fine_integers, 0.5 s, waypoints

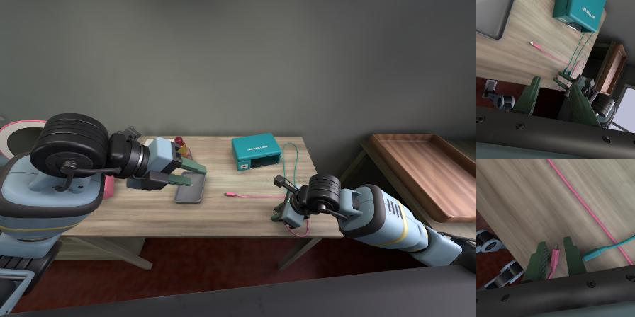R 399 -156 15, 19 32 -93, 85 -52 0, 26. L 422 80 228, 26 -61 -75, 9 -76 65, 46. Base. Head -5 47. Camera 182 -7 536, 68 -6 -73, -9 -100 0
39926,-15636,1547,-25382,-14234,-4943,2602,42178,7963,22844,24233,2208,2780,4570,0,0,0,-880,8191

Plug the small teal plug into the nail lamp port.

39927,-16557,6731,-24456,-17278,-4909,2602,42179,7972,22840,24234,2210,2780,4570,11,6,1,-882,8190
